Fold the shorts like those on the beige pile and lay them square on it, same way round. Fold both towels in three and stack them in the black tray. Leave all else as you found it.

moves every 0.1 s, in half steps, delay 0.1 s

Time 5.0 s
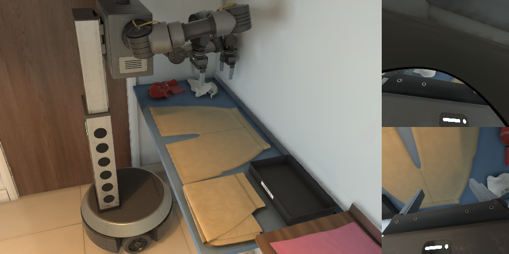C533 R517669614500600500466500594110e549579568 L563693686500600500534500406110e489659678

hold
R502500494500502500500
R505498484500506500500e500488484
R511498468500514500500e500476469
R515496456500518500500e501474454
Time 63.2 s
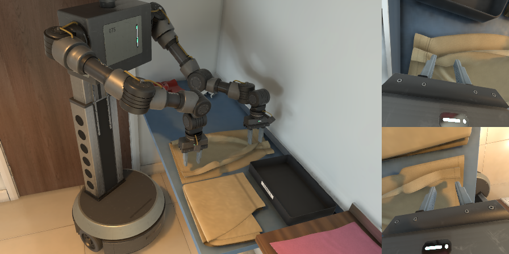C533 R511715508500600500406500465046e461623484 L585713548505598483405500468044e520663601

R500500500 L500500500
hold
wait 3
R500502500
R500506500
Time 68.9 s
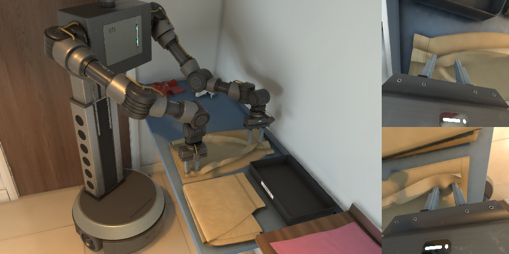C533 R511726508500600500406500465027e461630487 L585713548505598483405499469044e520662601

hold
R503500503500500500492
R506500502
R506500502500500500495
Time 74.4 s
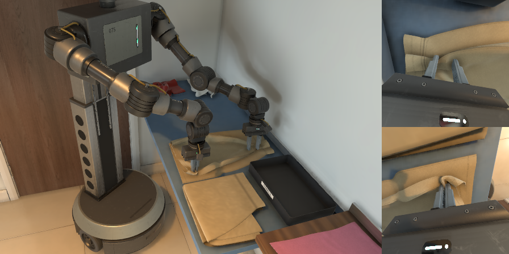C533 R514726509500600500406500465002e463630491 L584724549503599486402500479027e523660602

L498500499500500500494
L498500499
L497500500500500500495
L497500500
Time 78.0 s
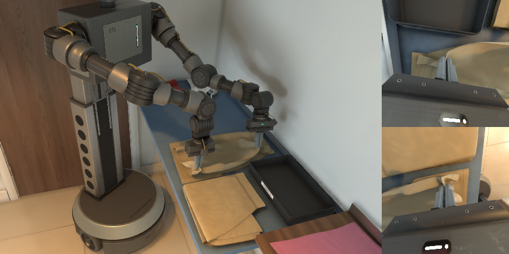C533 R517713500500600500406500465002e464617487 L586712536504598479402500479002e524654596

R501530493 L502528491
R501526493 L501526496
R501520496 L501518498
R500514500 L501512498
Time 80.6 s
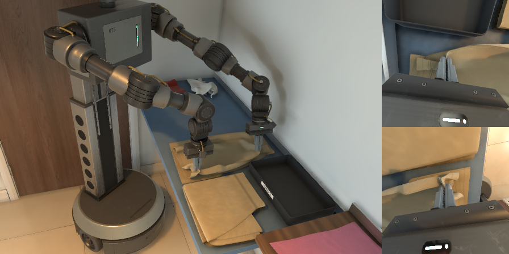C533 R516716502500600500406500465002e464619487 L587715537508596474403502477002e537629593

R491470526 L474486528e535520580
R491462534 L476480532497498503500e532518585
R486454540 L486466530493496499500
R483448546e507448501 L488458531491494498500
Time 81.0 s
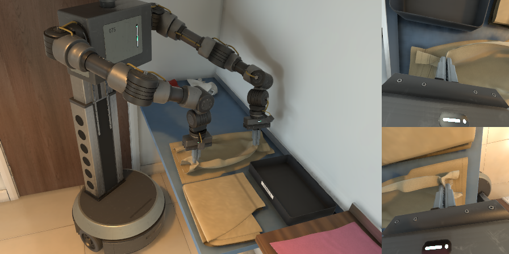C533 R514710508500600500406500465002e464616485 L584711542507596473403500475002e543633608

R482448547e512434507 L488456534490494500500
R482446547e512438510 L489456535491496498500
R481448549500502503500e511452512 L491458536491496498500
R484448549e510446516 L489458535491494498500e516496569
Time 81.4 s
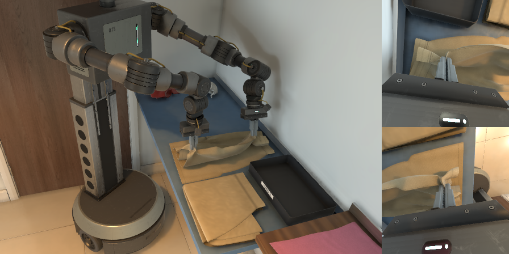C533 R511699517500600500406500465002e465605486 L582702548509594467404500472002e547635624

R482450547e509450518 L487462536491494498500e517486568
R484448549e507454516 L487458536491496498500e514476568
R482450550e508448522 L485460537491496498500e512474564
R484450549e508446525 L487460538491494498500e509474564
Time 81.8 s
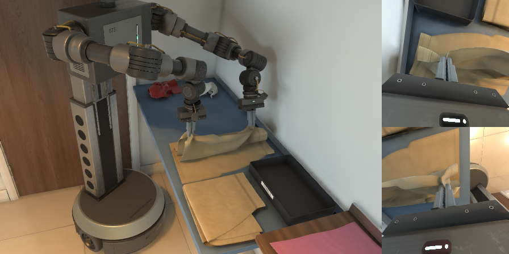C533 R508689527500600500406500466002e467595489 L579694555512592462405500468002e550633638

R482448550e507452523 L487460538493494499500e506476562
R482450550 L486462540493496499500e502482558
R482450550e505458525 L486462540493496497500e500482560
R482450550e503446534 L486462540493494497500e499474561
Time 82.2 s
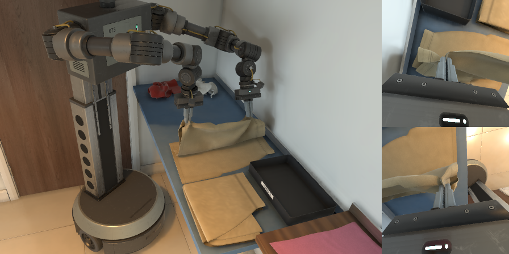C533 R505679536500600500406500466002e468586494 L577687563515589458406499465002e551629650

R482450550e502446535 L484462541493494497500e498472560
R481450552 L486462543491494498500
R481452552 L486462543491496498500
R483456546 L487466538493496499500
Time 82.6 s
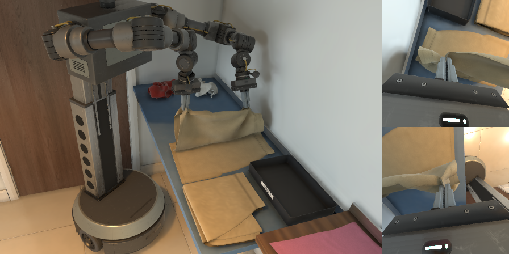C533 R501669547500600500406500466002e469576500 L574679571519587454408500461002e551624663

R486462540 L488472534494496498500
R489470530 L491478526496496499500
R491478524 L493482518
R494488513 L495490509498498499500
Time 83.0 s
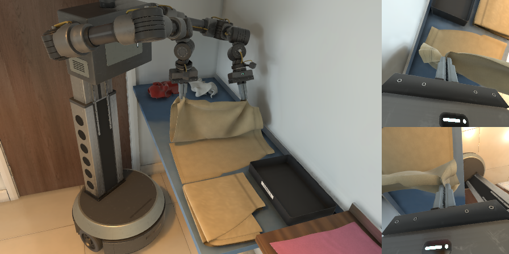C533 R498661555500600500406500466002e469571505 L571673579522584451409499459002e548622672

R498494506 L499496504
hold
L500498500
hold
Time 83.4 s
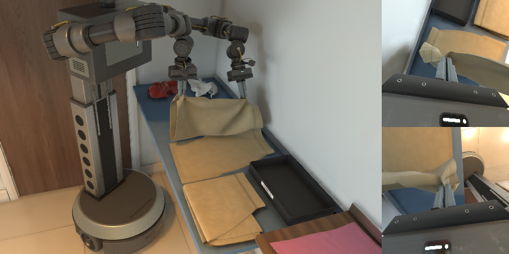C533 R498660557499600500406499466002e469570507 L571672580523584450409499458002e548621674

hold
hold
hold
hold
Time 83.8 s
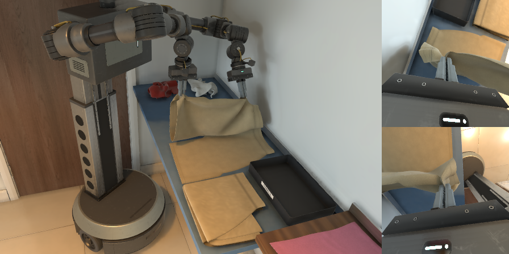C533 R498660557499600500406499466002e469570507 L571672580523584450409499458002e548621674

hold
hold
hold
hold
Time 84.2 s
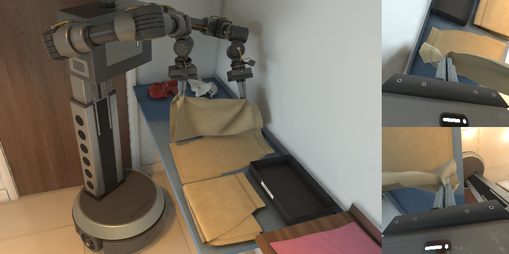C533 R498660557499600500406499466002e469570506 L571672580523584450409499458002e548621674

hold
hold
hold
hold
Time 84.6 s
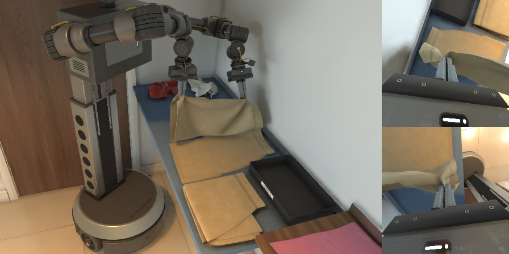C533 R498660557499600500406499466002e469570506 L571672580523584450409499458002e548621674

hold
hold
hold
hold
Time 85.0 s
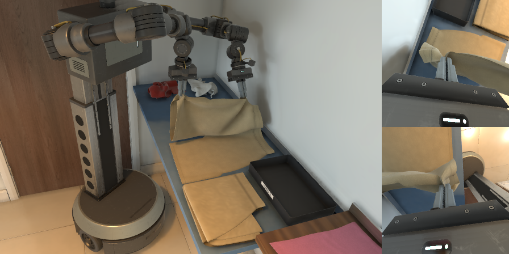C533 R498660557499600500406499466002e469570506 L571672580523584450409499458002e548621674

hold
hold
hold
hold
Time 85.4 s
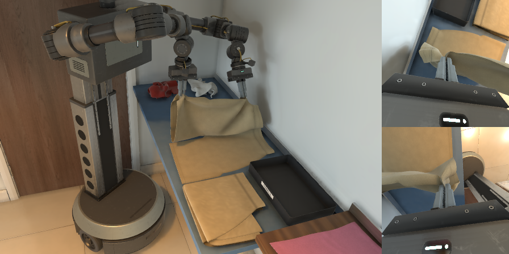C533 R498660557499600500406499466002e469570506 L571672580523584450409499458002e548621674

R502504494 L501502496
R504510485 L503506490502502501500
R506518477 L505512481
R510522469 L506516477504502501500
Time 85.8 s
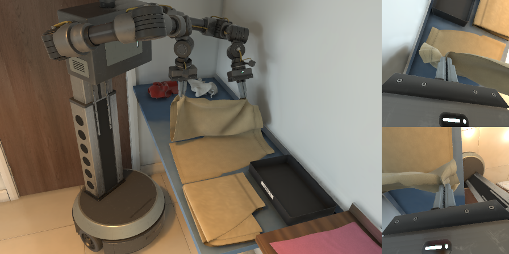C533 R498661556499600500406499466002e469571506 L571673579522584450409499458002e548621673

R512530463500498500500 L508522471504504501500
R514534457 L511524468504504501500
R514536455 L511526465504506501500
R514536455 L509526466504504501500
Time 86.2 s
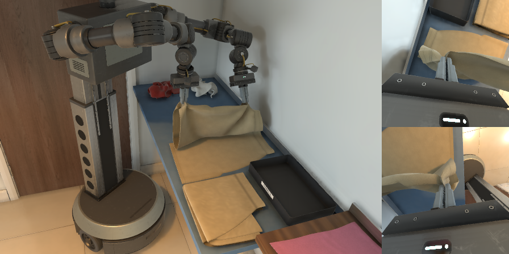C533 R501666549499600500406499465002e469575501 L573677574520586452408499461002e550624666

R514538455 L509526466504504501500
R514538455 L509526466504504501500
R513538456 L509528466504506501500
R514538457 L511528468504504501500
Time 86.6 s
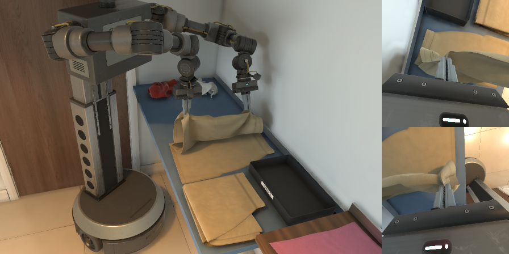C533 R504674540499600500406499465002e468580496 L575682567517587454407500464002e551626658

R514540457500500497500e495522481 L510530469506504502500
R514540457e495520483 L510530469506504502500
R513540456 L508530468504506501500
R514540457 L508530468504506501500
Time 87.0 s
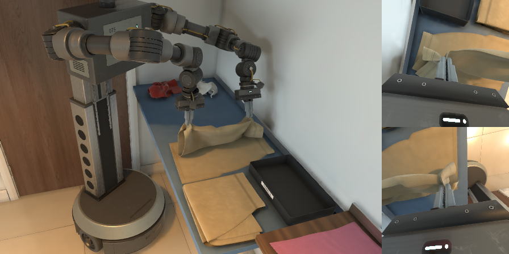C533 R506682531500600500406500465002e468585493 L577688560514589457406499467002e552628649

R513540459 L510532469504504501500
R513542459 L510532469504504501500
R513542459 L510532469503504500500
R513542459 L510532469503504500500
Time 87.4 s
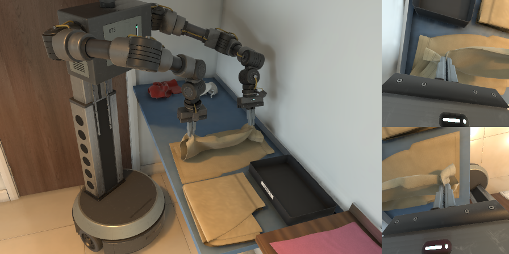C533 R509690523500600500406500465002e467591490 L579695554512591459404499471002e551630640

R514540460 L508532471503504500500
R513542459 L508534471504504501500
R512544460 L508534471504504501500
R510546462 L508536471504504501500
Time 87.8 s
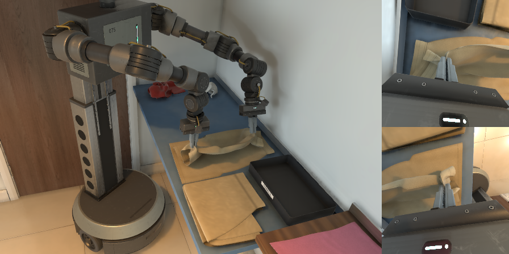C533 R512699515500600500406500465002e466597488 L581702548510592461404500473002e550631631

R512546463 L510536472503506500500
R512546466 L509538474503506500500
R511548470 L507540475503504500500
R508548471 L506540477506502499500
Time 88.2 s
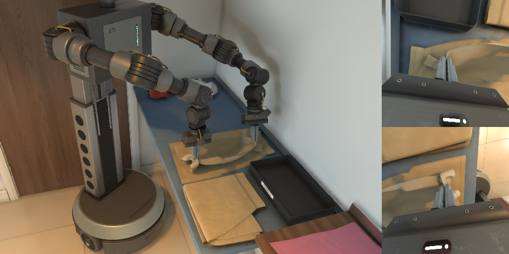C533 R514708507500600500406500465002e466604488 L583709542508593463403499477002e547632620

R507546475 L506536479506502499500
R508540478e499540507 L505530481
R505530484e496532505 L503526487503500500500
R503522490 L501520493
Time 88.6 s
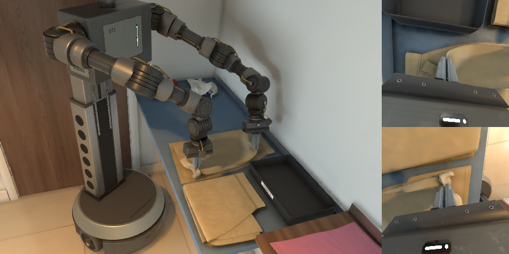C533 R516718502500600500406500465002e467612489 L584717538507594466402500479002e543633608

R501512496
L500504500500502500500
hold
hold
